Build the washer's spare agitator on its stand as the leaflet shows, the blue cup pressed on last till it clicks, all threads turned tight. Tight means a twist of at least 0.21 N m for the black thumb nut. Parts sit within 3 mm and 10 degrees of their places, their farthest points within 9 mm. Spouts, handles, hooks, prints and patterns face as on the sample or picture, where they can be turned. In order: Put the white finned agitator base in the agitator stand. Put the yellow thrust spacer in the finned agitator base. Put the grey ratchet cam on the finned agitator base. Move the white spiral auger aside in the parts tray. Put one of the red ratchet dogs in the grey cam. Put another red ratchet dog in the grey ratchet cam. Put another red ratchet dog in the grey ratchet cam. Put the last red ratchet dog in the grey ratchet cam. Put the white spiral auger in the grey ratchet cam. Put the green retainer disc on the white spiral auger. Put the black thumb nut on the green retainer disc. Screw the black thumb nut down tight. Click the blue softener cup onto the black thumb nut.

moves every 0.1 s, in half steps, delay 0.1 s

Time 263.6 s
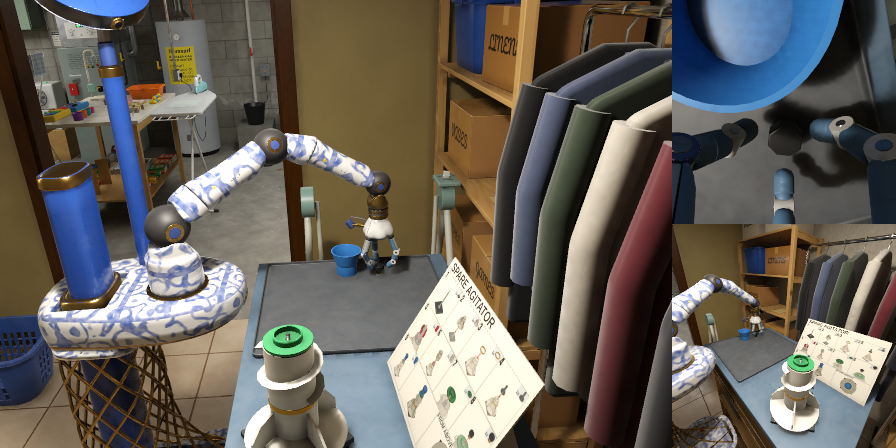C523 R525691620500600500578501563047t500469647i527516647m473516647e454592604

R500510500t500505500i495497500m505497500
Rt500505500i496497500m505497500
Rt500505500i496497500m505497500
Rt500505500i495497500m505497500
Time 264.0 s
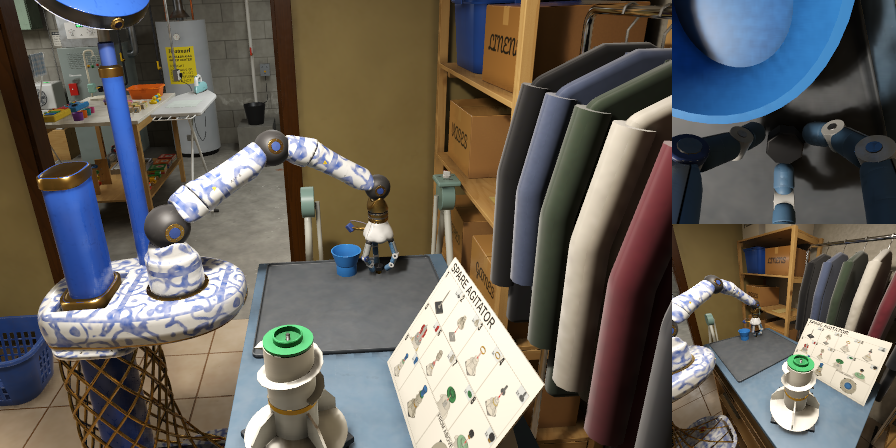C523 R525693620500600500578500563034t500475647i522513647m479512647e454593604

Rt500505500i495497500m505497500
Rt500505500i495497500m505497500
Rt500504499i495497498m505497498
Rt500508496i489494494m511494494
Rt500513493i483490490m517490490
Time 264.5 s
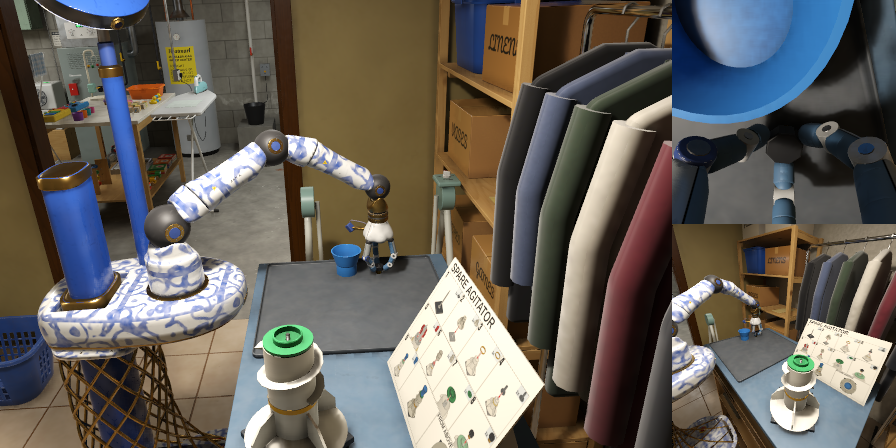C523 R525693620500600500578500563028t500478648i519511648m482510648e454593604

hold
Rm516491491
hold
R500496500
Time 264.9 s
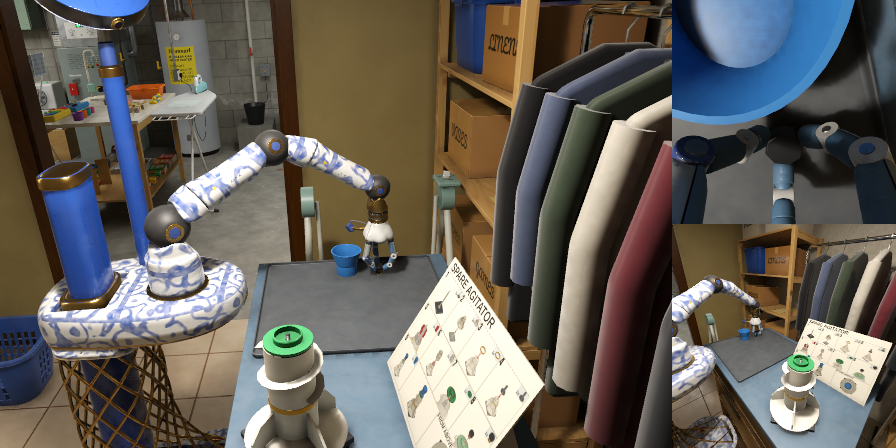C523 R525693620500600500578500563026t500479646i518511646m483509647e454593604

R498482499
R496466492
R489452463500496500500e483460486
R482444431500494500500e476442472
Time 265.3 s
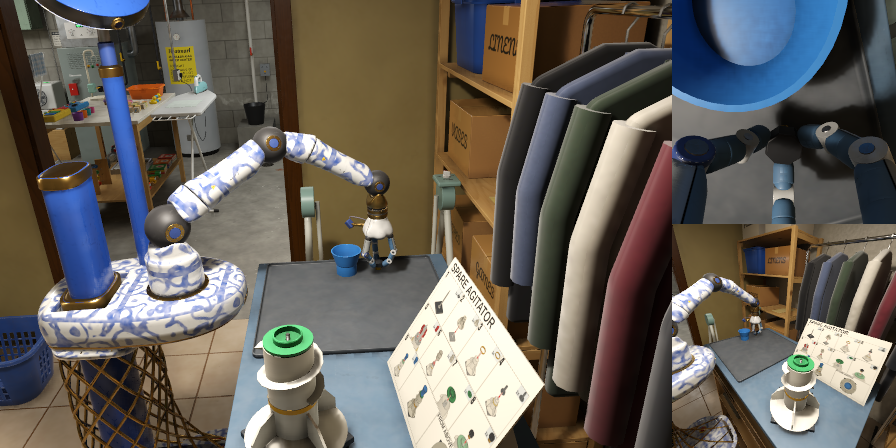C523 R525689619500600500578500563026t500479646i518511646m483509647e453591603

R474444403500492500500e475432458
R469450389499490502500
R467454382499490502500
R467456382499490502500
